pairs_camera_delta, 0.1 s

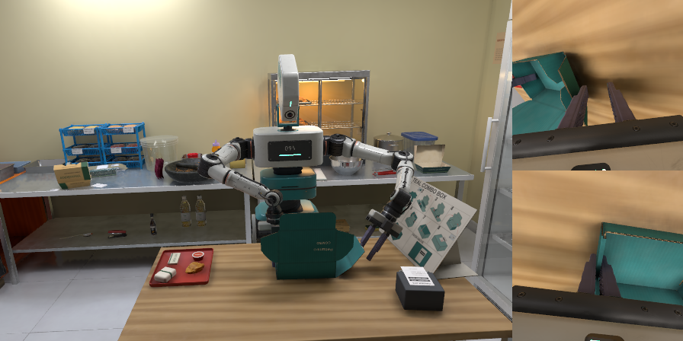R 79 365 1412, 4 100 7, 100 -4 0, 8. L 419 324 1400, -53 85 5, 85 53 4, 40. Base. Camera 768, -3 -96 -27

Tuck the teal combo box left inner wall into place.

R: position x=+0 y=+0 z=+0 rotation rx=+0.0 ry=+0.0 rz=+0.0 grip=-1 | L: position x=+0 y=+0 z=+0 | base forward=+0 left=+0 turn_left=+0.0
